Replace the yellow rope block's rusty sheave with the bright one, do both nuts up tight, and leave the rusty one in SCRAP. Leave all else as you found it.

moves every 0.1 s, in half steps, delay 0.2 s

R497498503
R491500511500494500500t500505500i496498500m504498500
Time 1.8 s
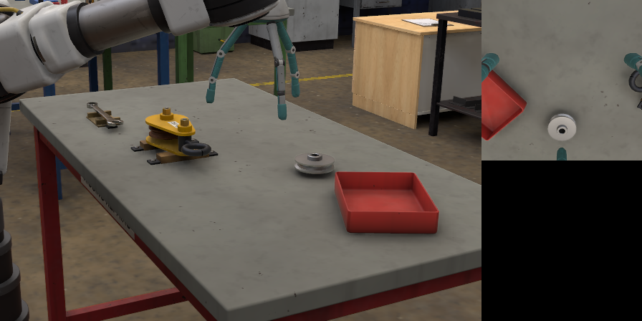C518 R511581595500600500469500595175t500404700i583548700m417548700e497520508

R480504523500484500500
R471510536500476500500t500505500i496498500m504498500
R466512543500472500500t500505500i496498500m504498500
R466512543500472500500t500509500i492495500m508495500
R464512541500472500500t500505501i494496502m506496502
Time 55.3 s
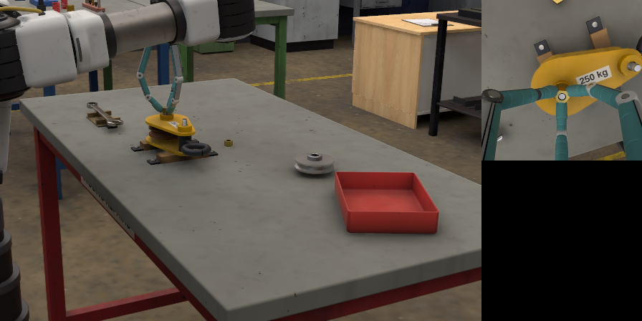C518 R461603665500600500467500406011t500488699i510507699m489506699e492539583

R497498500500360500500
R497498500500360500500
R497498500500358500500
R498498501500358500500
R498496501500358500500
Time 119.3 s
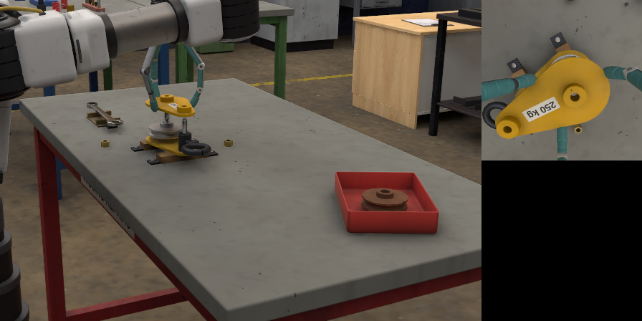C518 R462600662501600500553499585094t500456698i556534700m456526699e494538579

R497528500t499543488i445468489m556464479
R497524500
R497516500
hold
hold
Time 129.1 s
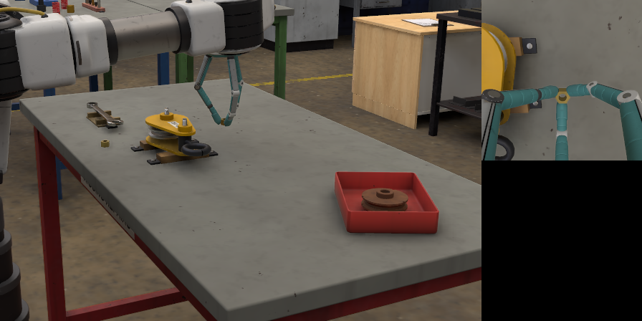C518 R492609666501600500600499498012t500489699i511507699m489507699e496542577

R450456445498402501500
R449460444498402501500
R446468441498404501500
R444476442500404500500
R448488447500412500500
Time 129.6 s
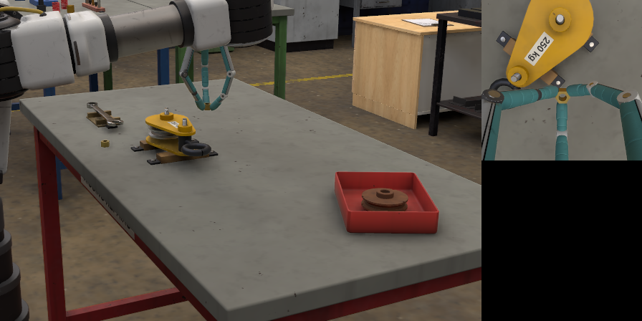C518 R482598655500600500576500565012t500489699i511507699m489507699e499538568

R458500455497424500500
R471512470497444500500
R483520483498464501500
R490518495498482501500
R494512500
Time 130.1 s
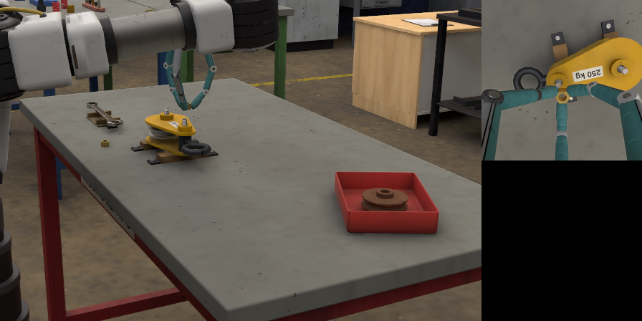C518 R473596644501600500524500597012t500489699i511507699m489507699e502538561

Re500498500
hold
R498498501
hold
hold
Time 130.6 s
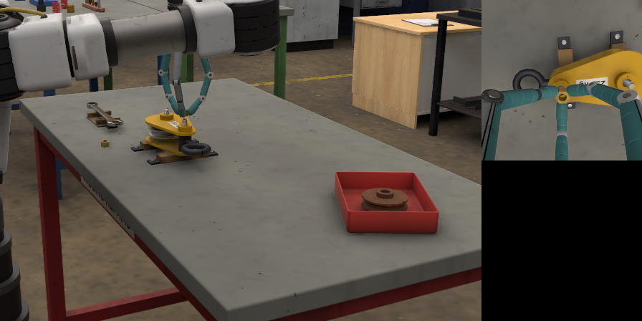C518 R472599643500600500516500599012t500489699i511507699m489507699e502539561

R500502500
R499504498
R499508498
R497508500
R498508501
R498510501
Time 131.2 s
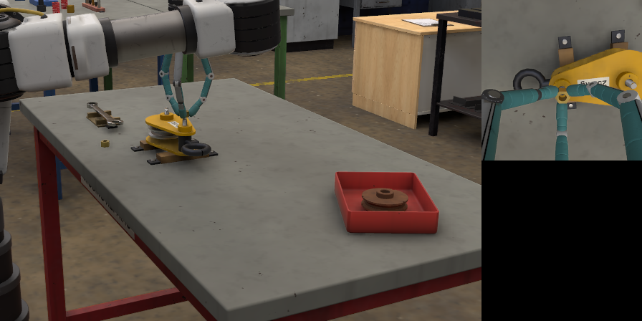C518 R472599643500600500516500599012t500489699i511507699m489507699e502540561

R498510501
R498510501
hold
hold
hold
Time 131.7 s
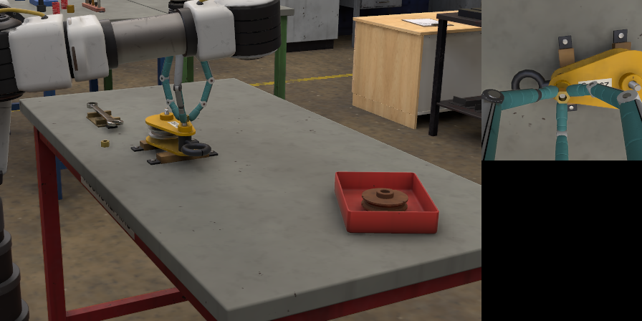C518 R473602643500600500516500599012t500489699i511507699m489507699e502541560

R496500501502544499500t500511496i485490493m516491493
R496500501502588499500t500516494i478487490m522488490
R496500501500622500500t500517494i477487490m523487490
R496500501500632500500
R497498503500636500500m522486490
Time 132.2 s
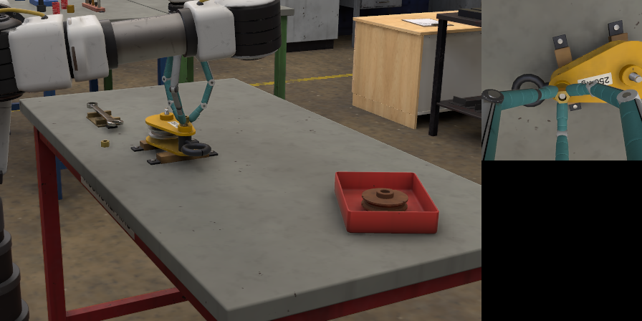C518 R473602643500600500537500593011t500489699i512506698m490507698e502541560

R497498503500636500500
R497500503500636500500
R497500503500636500500e499484496
R497500503500638500500i476489490
R497498503500638500500
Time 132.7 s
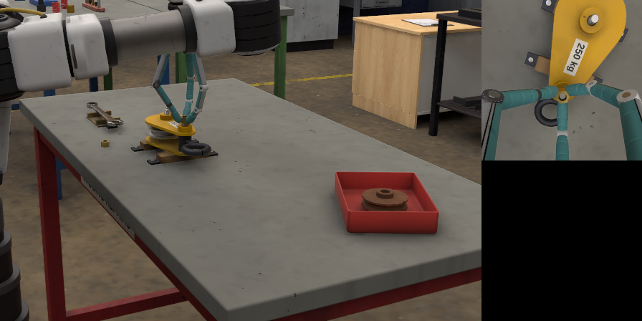C518 R472602643500600500598500520011t500489699i512506698m490507698e502539560

R498500501500636500500
R498500501500636500500
R498498501499636498500
R498498501499636498500
R498500501499636498500m521485490
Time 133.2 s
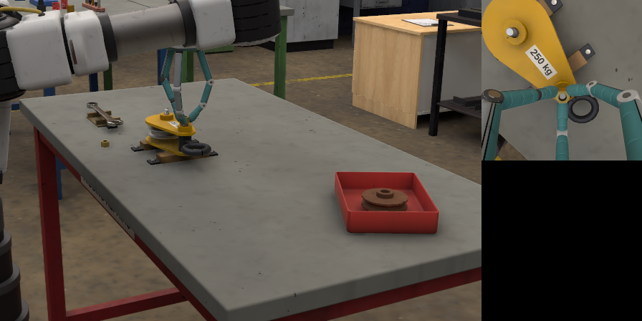C518 R472602643500600500576500435011t500489699i511506698m490507698e502536559

R498500501500636500500
R498500501500636500500e498480494
R498498501500636500500
R497500500500636500500
R497498500500638500500
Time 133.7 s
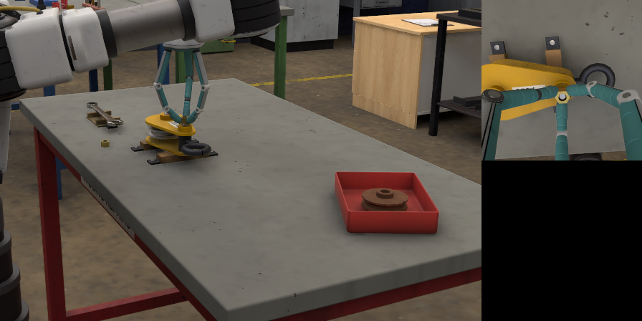C518 R473602643500600500476500403011t500489699i511506698m490506698e501532559

R497500500500638500500
R497500500499636498500
R497498500499636498500
R497500500500636500500
R497500500500636500500
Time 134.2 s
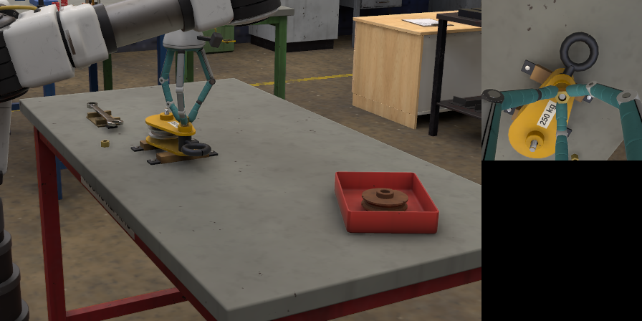C518 R473603643500600500405500469011t500489699i511506698m489506699e500527559

R497500500500636500500t500513495i482491493m517490493e492470499
R497500500500636500500t500504499i494497498m506496498
R497498500500630500500t500499500i501500500m499500500
R497500500500592500500t500498500m499500500
Rt500498500i502501500m499500500
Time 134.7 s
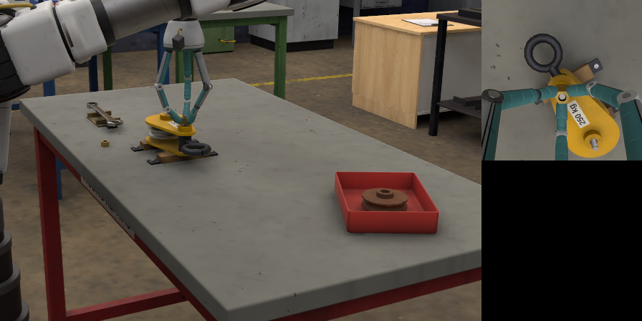C518 R473603643500600500423500564012t500489699i511506699m489506699e498521558

R497500503500516500500t500498500m499500500
Rt500495500i504503500m496502500
Rt500495500m495503500
Rt500496500m497502500
R498498501500476500500
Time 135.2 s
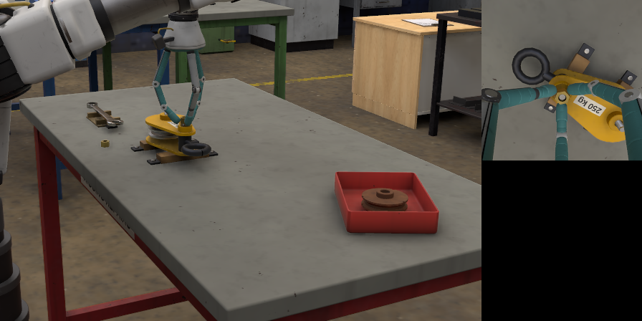C518 R473603643500600500454500589018t500485699i514507699m486508699e497519558

R498498501500432500500t500499500
R498498501500394500500t500499501i501501501
R497498503500372500500
R497498503500366500500
R496498501500364500500
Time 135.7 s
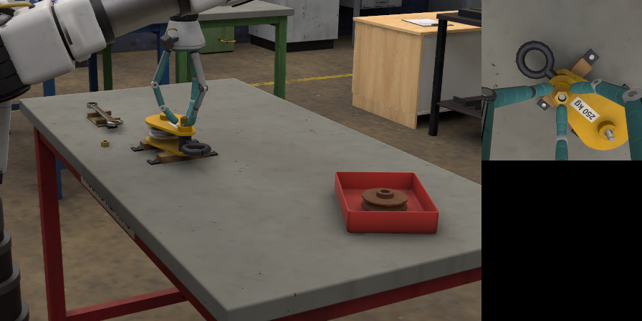C518 R473603643500600500429500571027t500480699i517510699m483510699e498521558

R497498500499362498500
R497498500500362500500
R497498503500362500500
R497498503500364500500
R498498501500364500500
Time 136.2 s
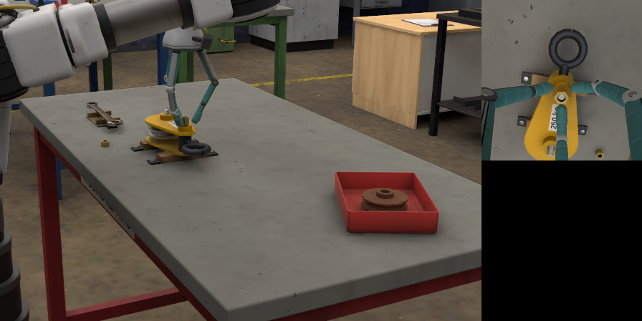C518 R473603643500600500402500478028t500480700i518511700m483510699e500527559

R496498501500362500500e504518499
R497498500500362500500
R498498501502362499500
R498498501502364499500
R498498501500364500500
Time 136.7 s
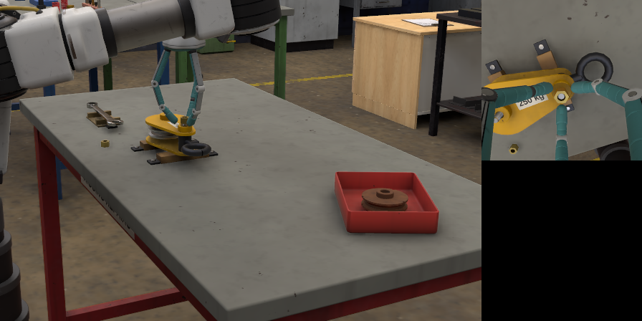C518 R473603643500600500467500406028t500480700i518511700m483510699e501532559

R496498501500364500500
R496498501500362500500
R496498501500362500500
R498498501500362500500
R498498501500364500500
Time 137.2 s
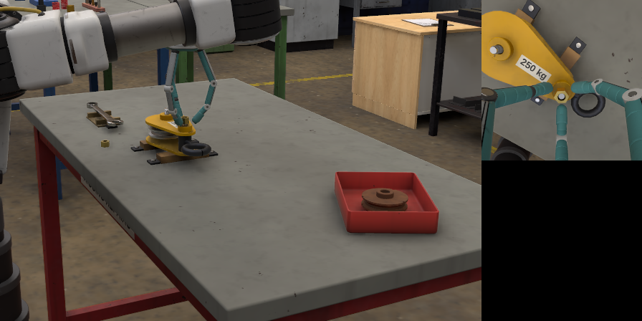C518 R473603643500600500563500422028t500480700i518511700m483510699e502536559

R498498501500364500500e501510502
R498498501500362500500
R496498501500362500500
R496498501500362500500t500506500i495497500m504498501
R497498503500364500500
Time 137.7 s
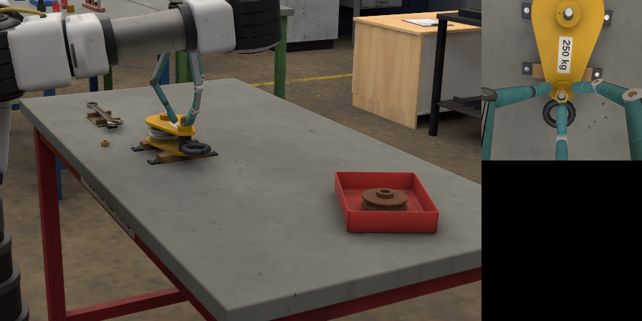C518 R473602643500600500599500512028t500480700i518511700m483510699e502539560

R498498501500378500500t500506500i495497500m504498500
R498498501500406500500t500506500i495497500m505497500
R498498501499464498500t500506500i495497500m505497500
R498498501499538498500t500501500i499499500m505497500
R498500501499598498500t500506497i493496497m507496497
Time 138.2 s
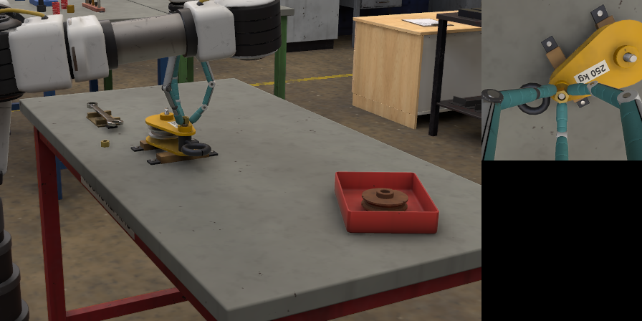C518 R473602643500600500549500587016t500486700i512507700m487508700e502541560

R498500501500630500500t500514494i484491493m515491493
R497500500502640499500t500521491i475487488m522486488e499486496
R497498503502640499500t500521492i474487488m523485489
R497498503500642500500m522485489
R498498501500642500500
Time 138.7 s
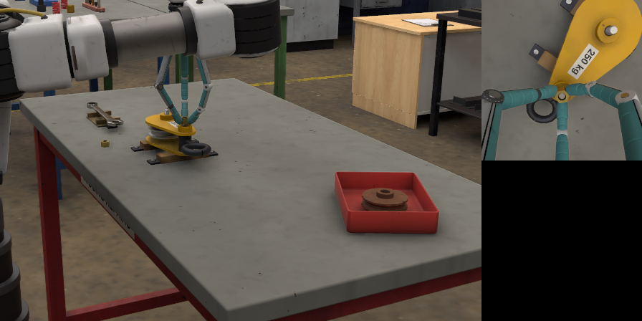C518 R473603643500600500590500544012t500488699i512506700m490507699e502540560

R498498501500642500500
R498498501500642500500
R498498501500642500500e499482493
R498498501500642500500
R498498501499642498500
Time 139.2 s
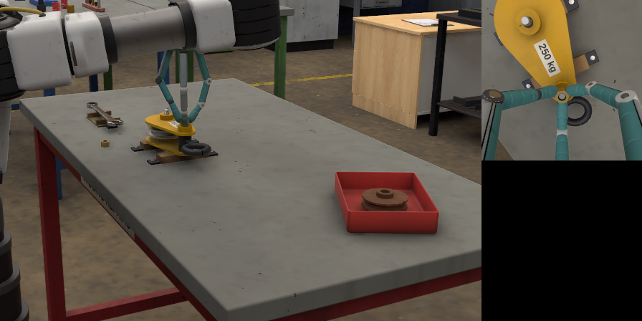C518 R472603643500600500583500445011t500488699i511506699m490507699e502537560

R498498501499640498500
R497498500499640498500
R497498500500642500500
R497498500500642500500
R497498500500642500500
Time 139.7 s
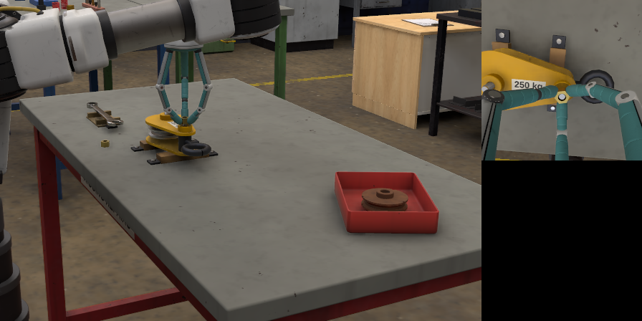C518 R473603643500600500494500400011t500488699i510506699m490506699e501533559

R497498500499642498500
R497498500499642498500e495474497
R497498500500642500500
R497498500500640500500
R497498500500640500500
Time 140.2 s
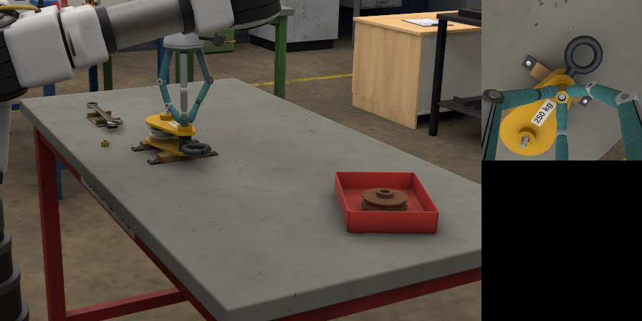C518 R473603643500600500410500456011t500488699i510506699m489506699e500529559

R496498501500642500500
R496498501499642498500t500510497i488492495m512492495
R497498503500642500500t500499500i500499500m501500500
R497498503500616500500i501501500m499501500
R498498501500572500500t500499500i501501500m499501500
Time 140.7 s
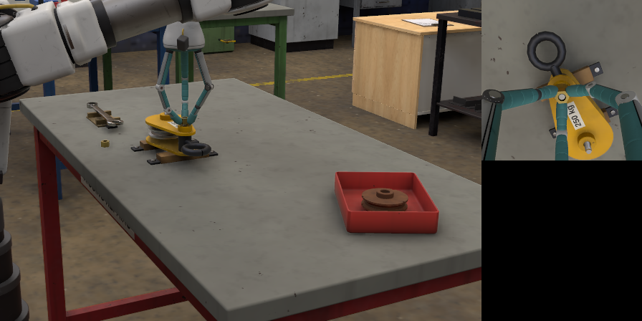C518 R473603643500600500417500555011t500488699i510507699m489506700e499523558

R497498500t500499500i501502500m498501500
Rt500498500i502502500m498501500
Rt500493500i505503500m494502500
Rt500494500m495502500
Rm497501500
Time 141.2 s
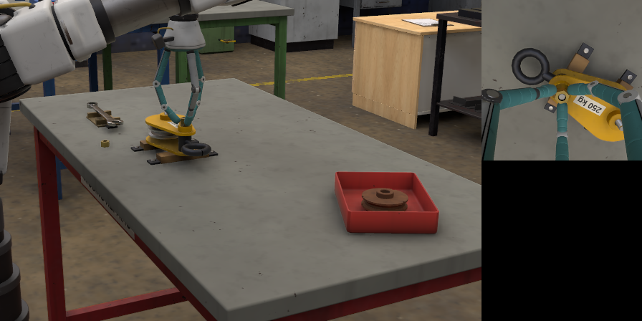C518 R473603643500600500456500590018t500485700i513508700m487508700e498520558

R498498501500492500500
R498498501500454500500e504506499
R498498501500410500500
R498498501500376500500
R498498501500364500500
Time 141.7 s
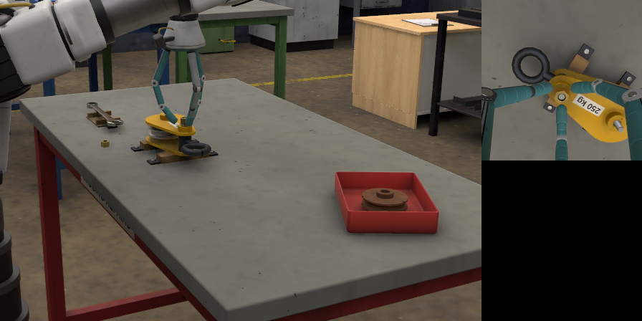C518 R473603643500600500449500586029t500479700i518511700m482510700e498520558

R497498503500360500500
R496500501500360500500
R496500501500358500500
R497500500500358500500
R498498501502358499500e504518499
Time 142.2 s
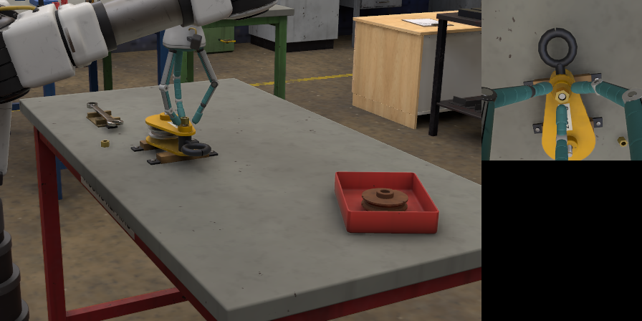C518 R473603643500600500400500507029t500479700i518511700m482510700e500526559

R498498501500358500500
R497498503502358499500
R496500501500358500500
R498498501500360500500
R497498500500360500500
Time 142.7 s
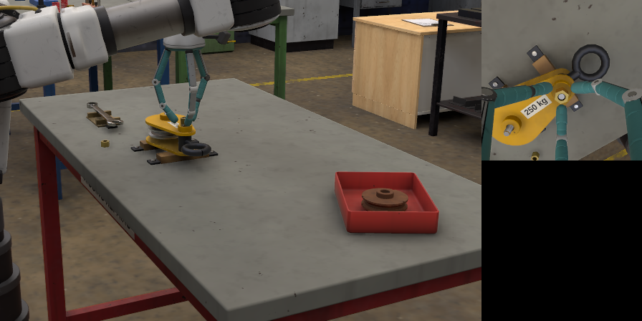C518 R473603643500600500444500417029t500479700i518511700m482510700e501531559

R496498501500360500500
R496498501500358500500
R498498501500358500500
R498498501500358500500
R498498501500358500500
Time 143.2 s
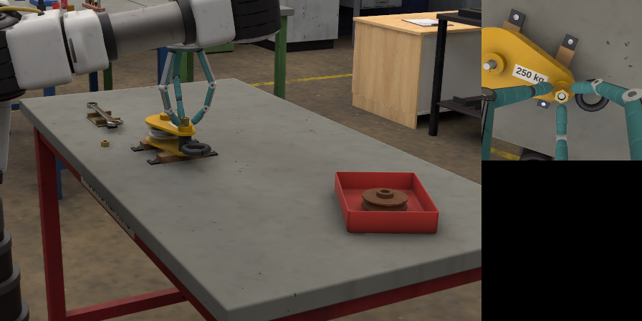C518 R472603643500600500544500410029t500479700i518511700m482510700e502535559

R497500503500358500500
R497500503500360500500
R497498500500360500500e502508499
R497498500500360500500
R497498500500358500500t500503500i497498500m503498500
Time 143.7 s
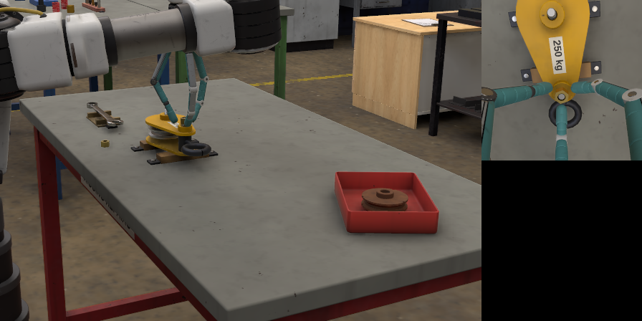C518 R473603643500600500599500483029t500479700i518511700m482510700e502539560

R497498503500358500500t500505500i495497500m505497500
R497498503500364500500t500505500m505497500
R498498501500400500500t500505500i495497500m505497500
R497498500500450500500t500505500i495497500m505497500
R497498500500522500500t500505500i495497500m506497500
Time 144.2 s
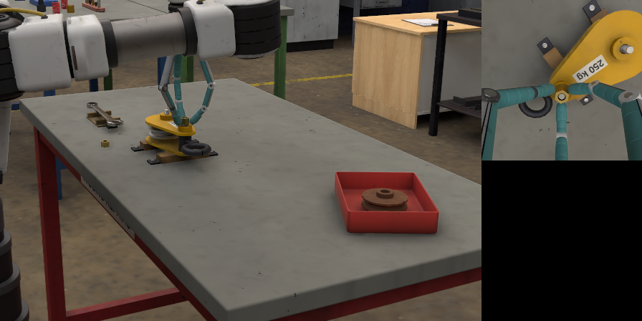C518 R473603643500600500556500583019t500484700i514508700m486508700e502541560

R497498500500582500500t500504499i495497498m506497498
R498500501500622500500t500510495i486491493m515492493
R497500503500638500500t500517492i477487488m523486488
R497498503500642500500t500519492i474486487m524484487
R497498503500642500500i474487488m523485488e499482496
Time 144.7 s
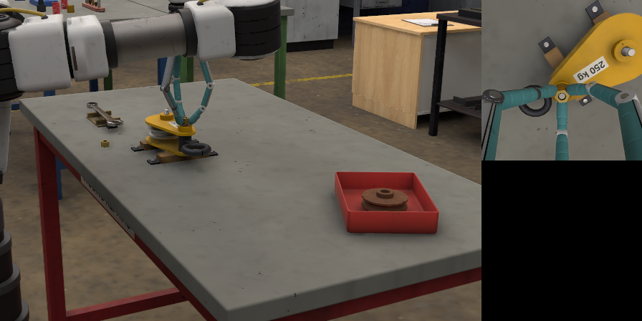C518 R473603643500600500569500573013t500487700i512506700m490507700e502541560

R497498503500640500500i475488489
R497498503500640500500
R498496501500642500500
R498498501500642500500
R498498501499642498500
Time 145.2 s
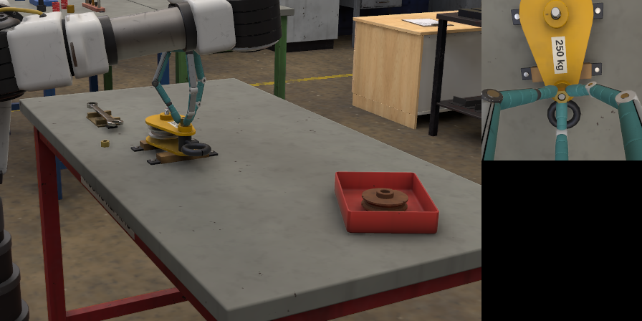C518 R473603643500600500597500477011t500488698i510506699m490506699e502538560

R497498500499642498500
R498496501500642500500
R498498501500642500500
R498498501500642500500
R497498500499642498500
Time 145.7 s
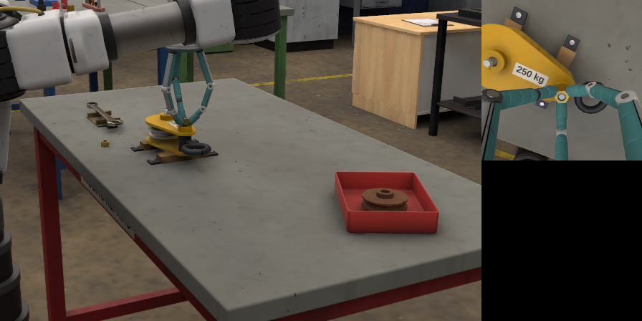C518 R473603643500600500529500404011t500488698i510506699m490506699e502535559

R497496500499642498500e496476495
R497498500500640500500
R497498500502640499500
R497498500500642500500
R498498501500642500500
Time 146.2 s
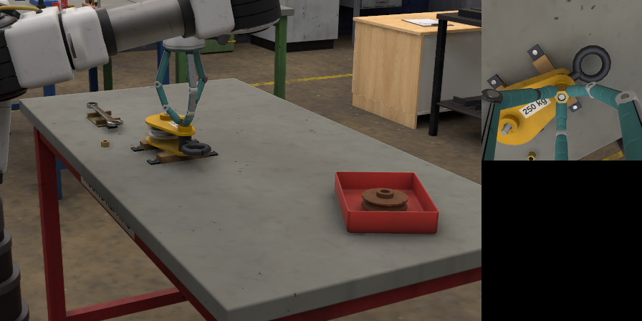C518 R473603643500600500431500427011t500488698i510506699m489506699e501531559

R498496501500642500500
R498496501499642498500e491470502
R496498501499642498500t500513496i482489492m519489492
R498498501500642500500t500504499i494496498m507496498
R497498500500634500500t500499500i501500500m499500500
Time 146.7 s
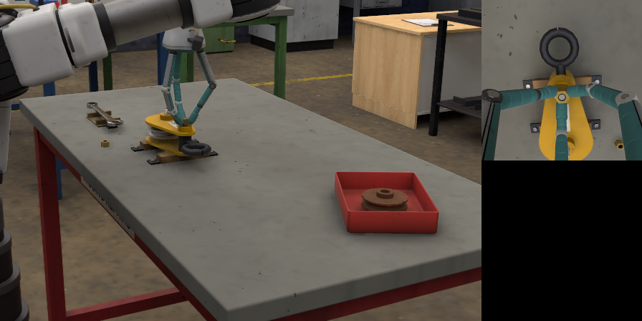C518 R473603643500600500403500523011t500488698i510507699m489506699e500526558

R497498500500594500500t500499500i501501500m499501500
R496498501500550500500t500498500i501501500m498500500
Rt500498500i501501500m498500500
R498498501t500495500i505503500m494502500
Rt500494500m495503499
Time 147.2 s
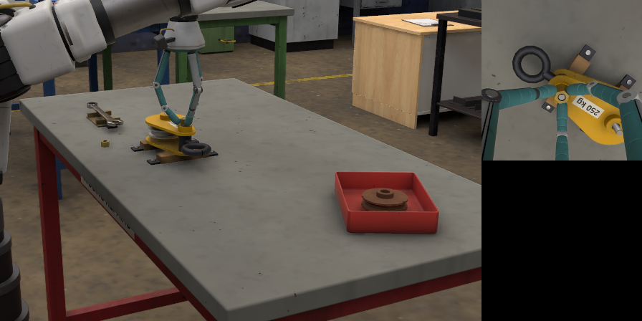C518 R473603643500600500451500587016t500486699i513507700m487508700e498521558

Rt500496500
R498498501500482500500
R498498501500440500500
R498498501500398500500
R496500501500370500500
